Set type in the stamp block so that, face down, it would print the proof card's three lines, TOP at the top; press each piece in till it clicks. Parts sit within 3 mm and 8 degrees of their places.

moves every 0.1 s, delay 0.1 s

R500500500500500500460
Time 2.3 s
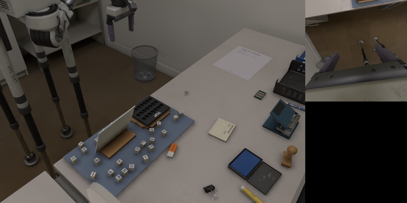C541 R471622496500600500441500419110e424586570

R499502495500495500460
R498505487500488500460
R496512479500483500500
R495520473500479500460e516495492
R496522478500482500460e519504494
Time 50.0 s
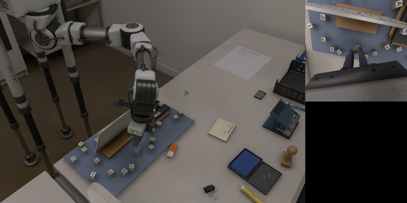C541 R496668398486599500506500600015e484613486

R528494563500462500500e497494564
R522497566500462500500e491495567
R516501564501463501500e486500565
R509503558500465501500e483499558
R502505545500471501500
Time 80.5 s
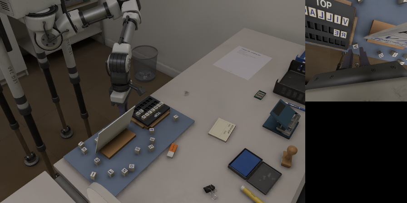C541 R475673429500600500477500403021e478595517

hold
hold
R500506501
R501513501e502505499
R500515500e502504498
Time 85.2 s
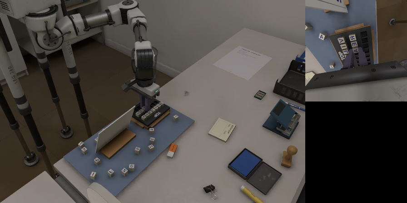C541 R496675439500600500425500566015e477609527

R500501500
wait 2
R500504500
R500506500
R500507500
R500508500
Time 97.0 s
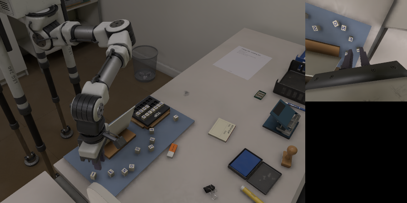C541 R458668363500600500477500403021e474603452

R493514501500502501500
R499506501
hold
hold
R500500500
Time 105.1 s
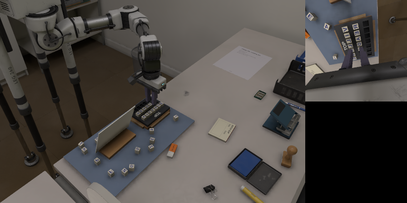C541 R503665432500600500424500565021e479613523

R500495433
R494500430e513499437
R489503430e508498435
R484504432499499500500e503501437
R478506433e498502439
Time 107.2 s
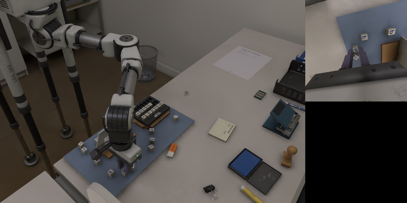C541 R480679367500600500423500564021e479618458

R500503500
hold
hold
R500500500500500500479
hold
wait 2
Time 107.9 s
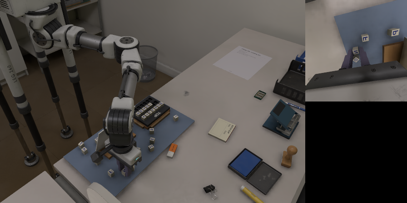C541 R480680367500600500423500564015e479619458

hold
hold
R500494500
R500483500
R504471505
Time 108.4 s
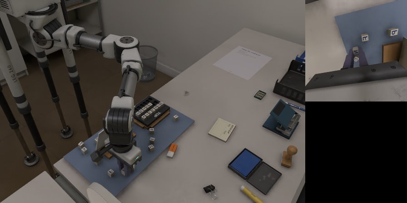C541 R480675368500600500423500564015e479617458

R511463513e504480513
R521465526e507480525
R530473540e509484537
R534483550500501500500e510492546
R535491554e508496551
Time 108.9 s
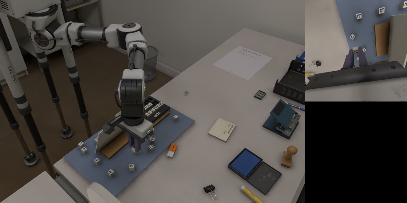C541 R494661387500600499423501564015e483609474

R532498557e505499552
R528502559e502502553
R524504560e499505553
R519505561501501501500e495505554
R512508563e491505555
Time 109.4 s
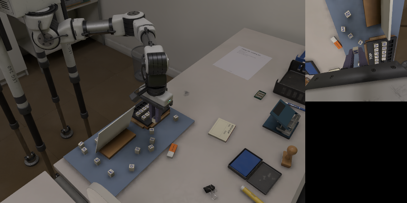C541 R508662420499600499424500565015e484610504

R504510563500501500500e486507559
R496511559e483508555
R490510551e482505546
R489510537
R491509522
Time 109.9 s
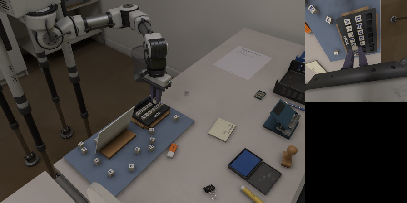C541 R505668447500600499424501565015e475614531

R494507510
hold
hold
R500500500
hold
R500503500
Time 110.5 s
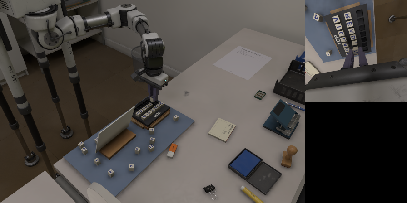C541 R504669448500600499424500565015e474615534

R500508500
R500510500
R501509500
R501508500
R500507500
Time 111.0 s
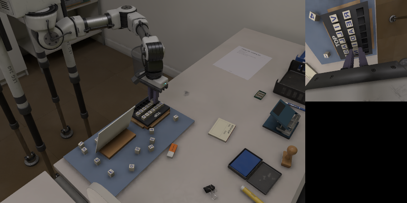C541 R504674448500600499424500565015e474618534

R500506500
R500506500
R500504500
hold
R500502500
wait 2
R500505500
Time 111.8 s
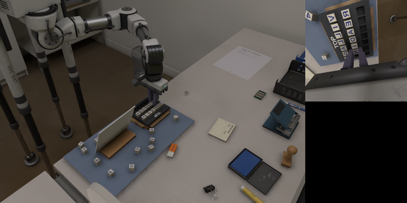C541 R504676448500600499424500565015e474619534

R500507500
R500509500
R500509500
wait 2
R500506500
R500502500
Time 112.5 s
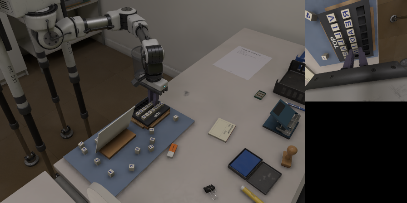C541 R504676448500600499424500565015e474619534

hold
hold
R500501500500500500510
R500501500500500500506
hold
hold
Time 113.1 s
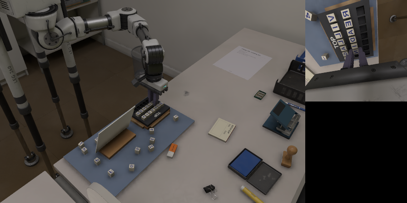C541 R504676448500600499424500565022e474619534

R500501500
hold
R500498500e500496500
R500489500e501491499
R500479498
R503476487500496500500
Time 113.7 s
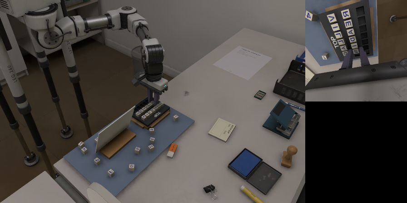C541 R504673448500600499424500565021e474617534

R507478472500491500500
R507485452500488500500e519488456
R504491438500486500500e521491442
R499497432500485500500e518495437
R494501431500485500500e513497436
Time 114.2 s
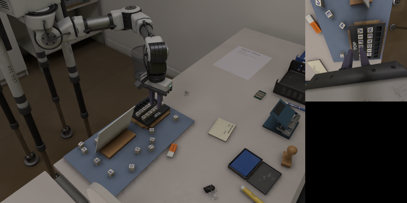C541 R506664421499600500412500547021e483612509

R488504432500485500500e508500437
R482506433500485500500e503500438
R477508435500485499500e498501441
R474509438500485499500e494503444
R471510446500486500500e492506450
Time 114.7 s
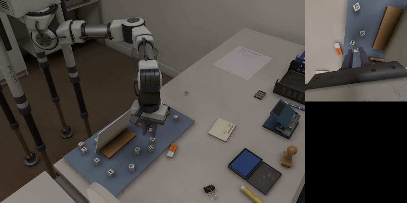C541 R497667389500600500403500523021e483612475

R472511456500487500500e491505460
R480512472499491500500
R488510485499494500500
R494505494
R498502499
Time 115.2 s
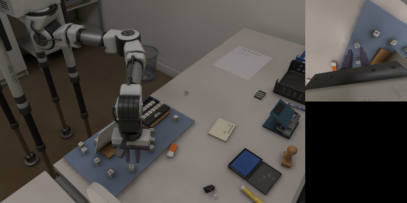C541 R486673372500600500400500504021e480615462

hold
hold
R500507500
R499513500
R499516501
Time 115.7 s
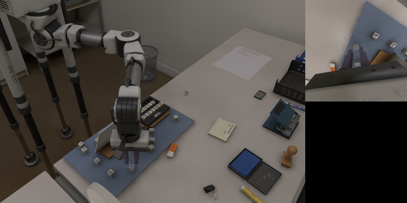C541 R485675372500600500400500505021e480616462

R500514501
R500510500
R500506500
hold
hold
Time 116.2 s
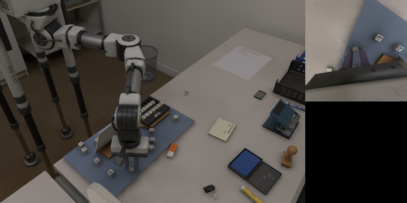C541 R485680372500600500400500505021e480619462

hold
R500500499500500500479
hold
R500500500
hold
hold
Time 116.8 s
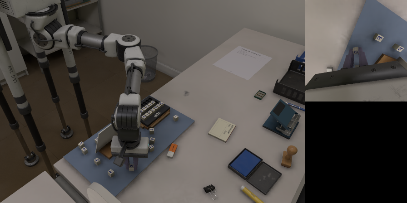C541 R485680372500600500400500505015e480619462

hold
R500494500
R500482500
R506473507500502500500
R515470519500507500500e505482517
R522473534500511500500e507482533
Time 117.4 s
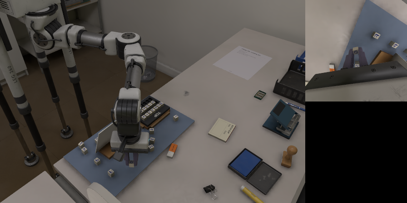C541 R488670375500600500400500509015e481614466

R526481551500513500500e509488548
R526490562501515500500e508497557
R523494565500515500500e504498562
R518500567500514500500e499501564
R515502568501514500500e494502563
